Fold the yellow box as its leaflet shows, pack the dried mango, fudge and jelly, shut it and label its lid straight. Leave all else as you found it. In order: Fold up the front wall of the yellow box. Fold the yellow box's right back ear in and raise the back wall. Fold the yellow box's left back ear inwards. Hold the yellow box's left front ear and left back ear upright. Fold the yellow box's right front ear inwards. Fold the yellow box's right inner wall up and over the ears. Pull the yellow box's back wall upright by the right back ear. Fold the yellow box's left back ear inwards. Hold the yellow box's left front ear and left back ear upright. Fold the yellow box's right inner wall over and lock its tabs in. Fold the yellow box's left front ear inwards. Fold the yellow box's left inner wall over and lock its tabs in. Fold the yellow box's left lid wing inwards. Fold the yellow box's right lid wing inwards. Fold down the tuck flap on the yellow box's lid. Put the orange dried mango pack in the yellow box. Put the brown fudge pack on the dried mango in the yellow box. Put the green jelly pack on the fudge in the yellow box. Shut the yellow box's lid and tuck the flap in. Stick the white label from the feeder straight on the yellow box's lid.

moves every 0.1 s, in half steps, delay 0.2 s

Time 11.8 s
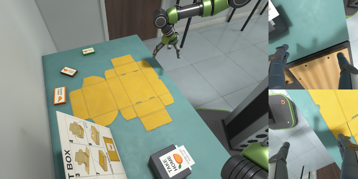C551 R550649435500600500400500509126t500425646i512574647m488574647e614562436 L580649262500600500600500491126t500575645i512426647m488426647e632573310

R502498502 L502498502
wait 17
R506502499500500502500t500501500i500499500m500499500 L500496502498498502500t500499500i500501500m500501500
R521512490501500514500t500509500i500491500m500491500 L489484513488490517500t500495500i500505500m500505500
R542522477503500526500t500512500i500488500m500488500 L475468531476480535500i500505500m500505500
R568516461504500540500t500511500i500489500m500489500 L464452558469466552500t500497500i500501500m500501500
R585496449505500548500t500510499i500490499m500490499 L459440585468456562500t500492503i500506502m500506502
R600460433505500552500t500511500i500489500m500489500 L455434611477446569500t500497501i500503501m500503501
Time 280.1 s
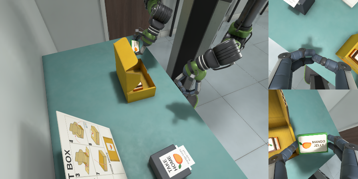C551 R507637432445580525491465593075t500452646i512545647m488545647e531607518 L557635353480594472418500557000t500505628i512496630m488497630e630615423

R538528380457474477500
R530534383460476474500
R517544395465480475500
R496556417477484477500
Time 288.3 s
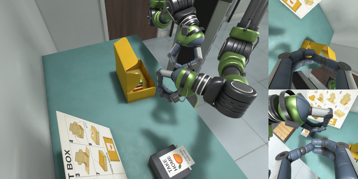C551 R540593347475569432415518549000t500494629i512504630m488504630e534605467 L521604337442571541450430550000t500505628i512496630m488497630e602597379

L498498504500500500500 B498500438
B497500431
B496500426
B497500423
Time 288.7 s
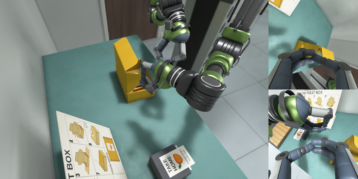C551 R521593359464569437425518564000t500494629i512504630m488504630e536605477 L500604352451571551460430558000t500505628i512496630m488497630e588596378

B497500423
B497500428
B497500435
B498500444
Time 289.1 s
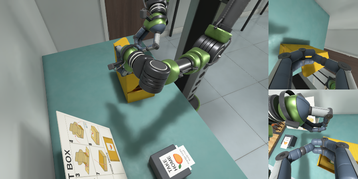C551 R500593378451569447441518578000t500494629i512504630m488504630e542605489 L478604376463571560473430566000t500505628i512496630m488497630e570596382

B498500455
B499500469
B499500484
hold
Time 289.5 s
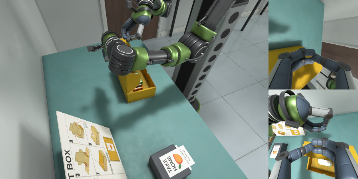C551 R491593391444569453451518585000t500494629i512504630m488504630e546605496 L468604391471571565482430569000t500505628i512496630m488497630e560596386

hold
hold
hold
hold
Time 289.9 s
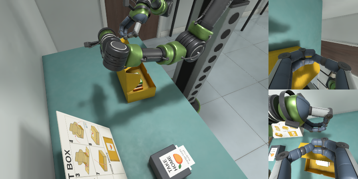C551 R490593392444569454452518586000t500494629i512504630m488504630e546605497 L468604393472571565483430569000t500505628i512496630m488497630e559596386

hold
hold
hold
L503532499
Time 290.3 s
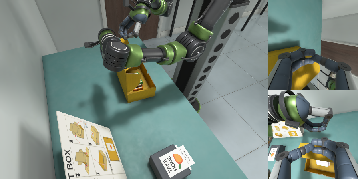C551 R490593392444569454452518586000t500494629i512504630m488504630e546605497 L467604393472571565483430569000t500505628i512496630m488497630e560596386

L503568499
L502614494
L502632494
L504606495
L503560499
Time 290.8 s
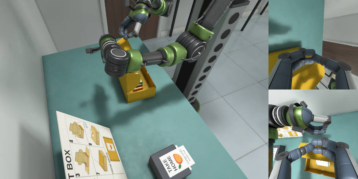C551 R490593392444569454452518586000t500494629i512504630m488504630e546605497 L467618393472570565483429569000t500505628i512496630m488497630e561597387

L502520501497498501500
hold
hold
hold
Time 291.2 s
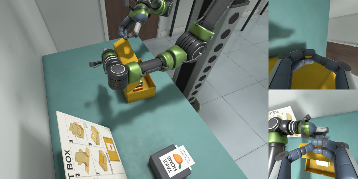C551 R490593392444569454452518586000t500494629i512504630m488504630e546605497 L468626392472570565483430569000t500505628i512496630m488497630e562598387

L502498501500500500500
hold
hold
hold
hold
L501498503
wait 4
R504508502 L503498503
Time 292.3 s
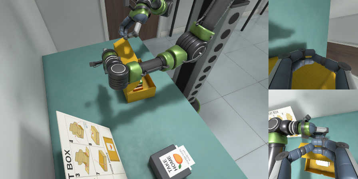C551 R490593392444569454452518586000t500494629i512504630m488504630e546605497 L468626392471571565483430569000t500505628i512496630m488497630e562598387

R509560504 L510498508
R523612507499500502500 L520498515500502500500
R555624519 L540492523
R587600530 L560484527
R609586539 L575482529
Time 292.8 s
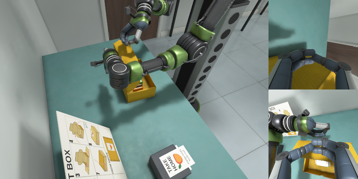C551 R493606393443569454452518586000t500494629i512504630m488504630e551606505 L470626394472571565483430569000t500505628i512496630m488497630e564599389

R613592540 L581486529
R590606533 L577496528
R561610521 L570506525
R532594511 L561520521
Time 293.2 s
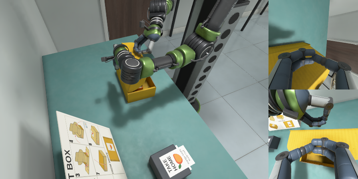C551 R510621399443568454453518586000t500494629i512504630m488504630e556605520 L482624398471571565483430569000t500505628i512496630m488497630e575603394

R517572507 L555532519
R515554506 L551540517
R518550508 L547544517
R525552508 L540546514
